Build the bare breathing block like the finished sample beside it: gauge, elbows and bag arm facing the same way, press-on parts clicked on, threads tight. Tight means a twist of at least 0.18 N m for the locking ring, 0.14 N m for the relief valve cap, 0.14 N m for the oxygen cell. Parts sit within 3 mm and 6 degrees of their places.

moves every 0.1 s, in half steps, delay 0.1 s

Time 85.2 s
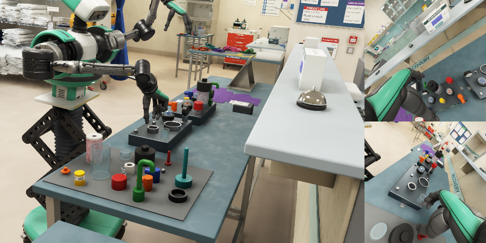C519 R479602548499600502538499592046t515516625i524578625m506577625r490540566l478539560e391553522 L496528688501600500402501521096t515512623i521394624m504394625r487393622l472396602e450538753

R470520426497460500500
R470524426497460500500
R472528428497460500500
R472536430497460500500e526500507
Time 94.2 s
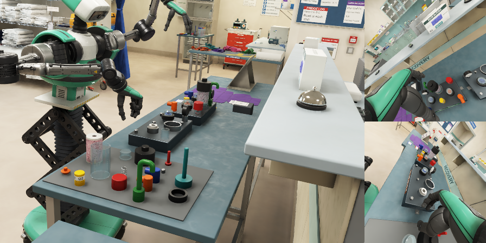C519 R452604557502600501570498571029t515525624i524569625m507569625r490540566l479539559e354559524 L496528688501600500402501521096t515512623i521394624m504394625r487393622l472396602e450538753

R431500412500526503500t500503499m500499499
R433502413499526501500t500508498i499496499m500497499r500500498l500500499
R430510414500526503500t500501500i500499500m500499500r499500500l500499500
R432510415500526503500t500503500i500498500m500498500r500500499l500500499
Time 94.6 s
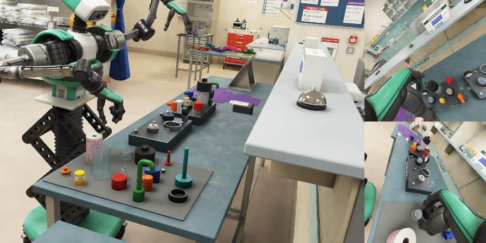C519 R439604541502600500581498558021t515530623i523565625m507566624r490540565l479539559e337565533 L496528688501600500402501521096t515512623i521394624m504394625r487393622l472396602e450538753

R432514415499526501500t501506499i500496499m499496499r500500497l500500498e449518543
R434520415499526501500t500498500i500501500m500501500r500500501l500500501e453518541
R436532419500526503500t500496501e459514538
R439542422500526503500r500500502l500500502e466508534
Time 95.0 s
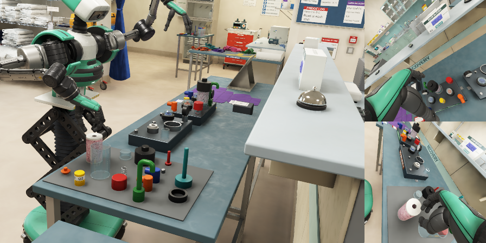C519 R423609521501600501592499540020t515530624i523565625m506565624r490540566l479539559e326568542 L496528688501600500402501521096t515512623i521394624m504394625r487393622l472396602e450538753

R446556431499526501500m500501501e473506529
R455566442499524501500e480506525
R469568460499520501500e488508516 Le501500499
R484562477499516501500e493508510
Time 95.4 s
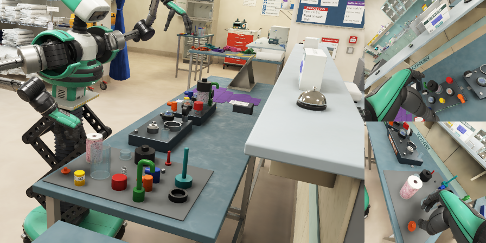C519 R414620510500600500597500525024t515527625i523566625m506567625r490540566l479539560e322570547 L496528688501600500402501521096t515512623i521394624m504394625r487393622l472396602e450538752

R494548492499512501500
R497532497500508500500
R499516501
hold
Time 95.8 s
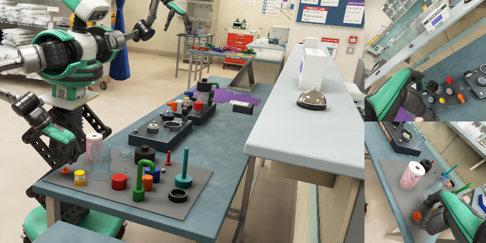C519 R412629508499600501598501517024t515527625i523566625m506567625r490540566l479539560e322570547 L496528688501600500402501521096t515512623i521394624m504394625r487393622l472396602e450538753

hold
hold
hold
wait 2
R501512499
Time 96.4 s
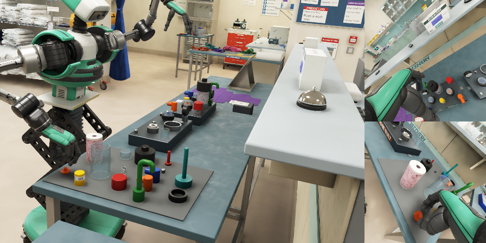C519 R412630508499600500598501517024t515527625i523566625m506567625r490540566l479539560e321570547 L496528688501600500402501521096t515512623i521394624m504394625r487393622l472396602e450538753

R501526499t500504500i500498500m500497500
R500530500t500506500i500496500m500495500
R500522500i500496500m500495500
R500512500t500505500i500495500m500494500
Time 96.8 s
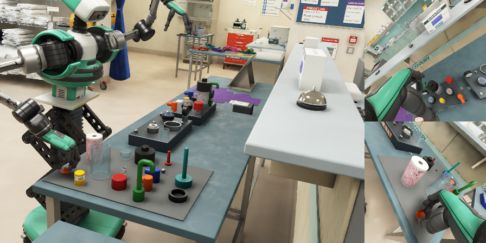C519 R412635508499600500598501517016t515532625i524563625m506562626r490540566l479539560e322571547 L497528688501600500402501521096t515512623i521394624m504394625r487393622l472396602e450538753

Rt500505500i500495500m500494500
Rt500505500i500499500
Rt500504498i500498499m500499499l500500499
Rt500507498i499497499m500499499r500500497l501500497
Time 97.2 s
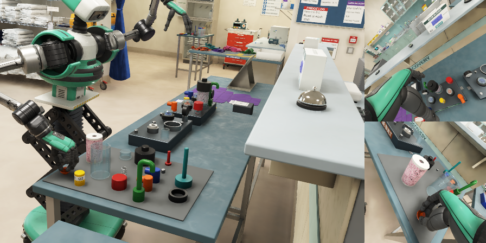C519 R412635508499600500598501517009t515535625i524560625m506557625r490540566l478539560e322571547 L496528688501600500402501521096t515512623i521394624m504394625r487393622l472396602e450538753

hold
Rr500500497
Rt501506498i500496499m500498499r500500497l500500498
R500498500r500500497l500500498
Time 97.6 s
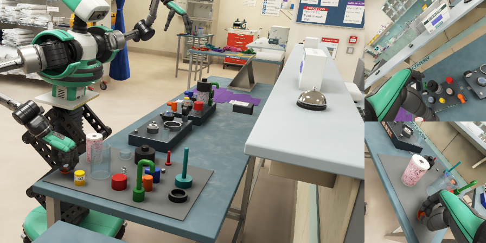C519 R412635508499600500598501518007t515537624i524561626m506557625r490540563l479539557e322571547 L496528688501600500402501521096t515512623i521394624m504394625r487393622l472396602e450538753

R500482500r500500497l500500498
R500458500t500504499m500497499r500501497l500501498
R504430504t499502499i500499500r500501498e494490503
R509410511e496490502
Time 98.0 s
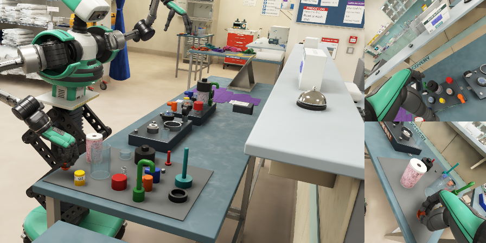C519 R413627508499600500598501518005t516538624i524558625m507557625r490541559l479540554e321570547 L496528688501600500402501521096t515512623i521394624m504394625r487393622l472396602e450538753

R519400526t499503499r499501500e497488497
R531402540t499504499e502488491
R545420558t500505499
R557444571t500506499r500501499l500501499
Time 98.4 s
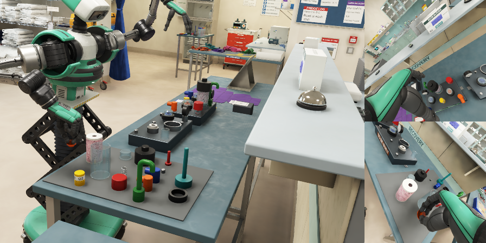C519 R419608516500600500598500517005t515537624i524558625m507557625r490541559l478540554e322567546 L496528688501600500402501521096t515512623i521394624m504394625r487393622l472396602e450538753

R565470582i499498500m499497499
R571486588t499503499i499499500e531490466
R571496591l501500500
R571500591i500499499m500497499r500500501l501499501
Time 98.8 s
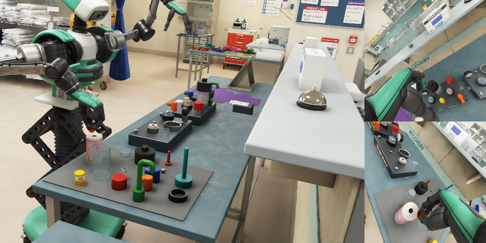C519 R434604534499600500598501517005t515537624i523558625m506557625r490542558l478541553e328564539 L496529688501600500402501521096t515512623i521394624m504394625r487393622l472396602e450538753

R570500589t500505499i500498499
R569500591i500499500
R570498592i500499500m500497499
R571500591t500506498i500498499m500496498
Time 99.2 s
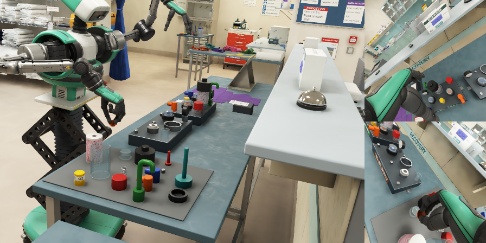C519 R449604552499600500598501518005t515538624i523558625m506557625r490542559l479540554e343559529 L496528688501600500402501521096t515512623i521394624m504394625r487393622l472396602e450538752

R571500591t500505498i500498499r500500499l500500499
R570500589t500506498i500498499m500495498
R570498589
R570500589r500501499l500501499e633484486
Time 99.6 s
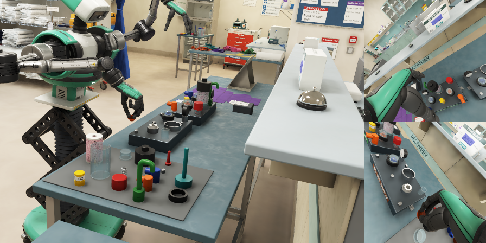C519 R464604571500600500598500517004t515538624i524557625m506557625r490542558l478540553e368556521 L497528688501600500402501521096t515512623i521394624m504394625r487393622l472396602e450538752

R569508588t499507498e630482501
R564516581
R549532567
R536540550
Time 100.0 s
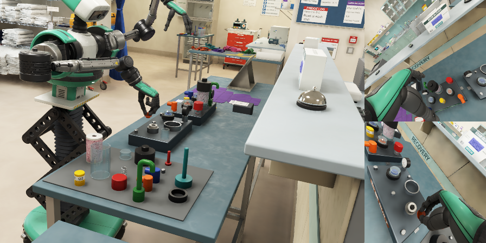C519 R477607588500600500598500517004t515538624i524557625m506557625r490542558l478541552e393554523 L497528688501600500402501521096t515512623i521394624m504394625r487393622l472396602e450538753

R519538526
R507530510
R500516500t499505498
Rt499504499i500499500m500496499l501499501
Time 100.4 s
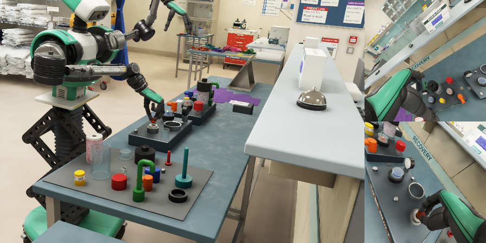C519 R480614592500600500598500517004t515538624i524557625m506557625r490542558l478541552e399556524 L497528688501600500402501521096t515512623i521394624m504394625r487393622l472396602e450538753

Rr500499501
hold
Rl500500501
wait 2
R501502499501500499500
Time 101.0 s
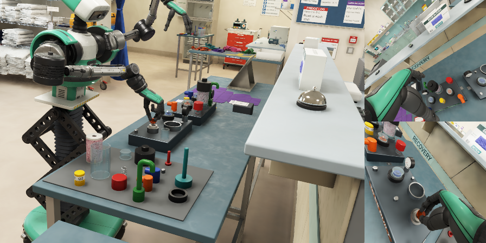C519 R480614592500600500598500517005t515537624i524557625m506556626r490541559l478541554e398556524 L497528688501600500402501521096t515512623i521394624m504394625r487393622l472396602e450538753

R503504497504500498500
R501510499504500498500
R500514500
R500516500
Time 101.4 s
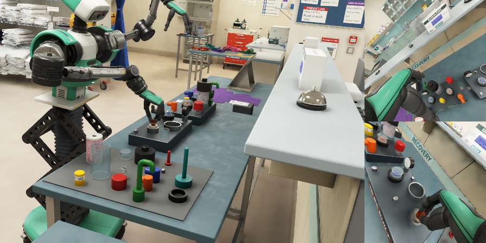C519 R480616591501600502598498517005t515537624i524557625m506556626r490541559l478541554e397557524 L497528688501600500402501521096t515512623i521394624m504394625r487393622l472396602e450538753

R500516500
hold
hold
Rt500506498i499499500m500496498
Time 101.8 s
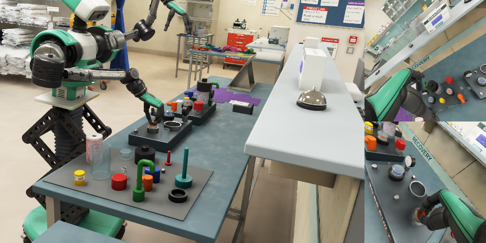C519 R480617591501600502598498517005t515537624i524557625m506556625r490541559l478541554e398558524 L496528688501600500402501521096t515512623i521394624m504394625r487393622l472396602e450538753

Ri499500500r500500501
Ri499499500
hold
Rt500504499m500497499
Rt500501500i500499500m500499500
R500502500500502500500t500499500i500501500m500501500
Rt500499500i500502500
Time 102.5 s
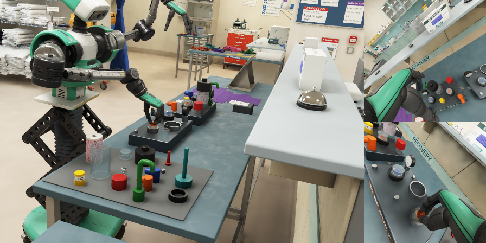C519 R480617591501600502598498517005t515537625i523557626m507557625r490541560l478541554e398558524 L496528688501600500402501521096t515512623i521394624m504394625r487393622l472396602e450538753

R500502500500502500500t500498500i500503500m500503500
Rt500498500i500503500m500503500
R500500500500502500500t500494500i500507500m500507500r500500501l500500501
Rt500493500i500509500m500510501r500499503l500500502
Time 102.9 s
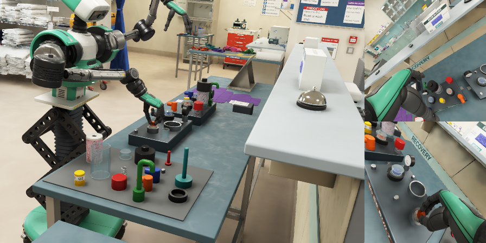C519 R480618591501600502599498516010t515534625i523560625m507559625r490541560l478541554e398558524 L496528688501600500402501521096t515512623i521394624m504394625r487393622l472396602e450538753

R500494500500502500500i500509500m500509501r500499505
R500476500i500504500m500505500l500500502
R500454500t500498500i501500500
R499432499t500493500i500504500m500505500r500500502l500500502e494476497
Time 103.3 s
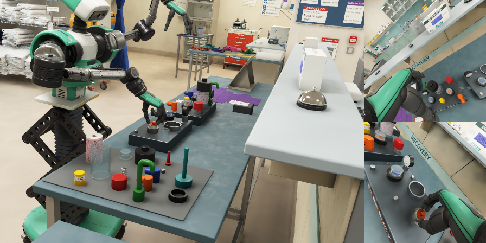C519 R480615591502600502599498515025t515528625i523569625m507568625r490540564l478541556e398556524 L497528688501600500402501521096t515512623i521394624m504394625r487393622l472396602e450538753

R499420499501502499500t500487500i500510500m500510500e491470498 Le497500503
R498428490503506500500
R500440476504508498500i500506500l501499502
R498468446507510498500
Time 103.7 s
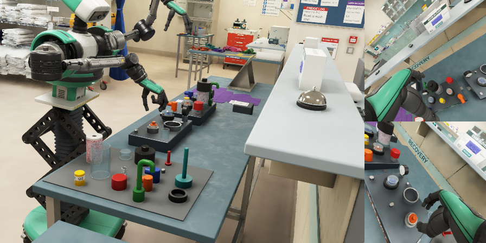C519 R480600590502600504599497512045t515517625i524577625m507577625r490540566l478541558e395552523 L497528688501600500402501521096t515512623i521394624m504394625r487393622l472396602e449537753

R497484418507510498500
R496496398507512498500
R497498388508514497500
R497498388508514497500
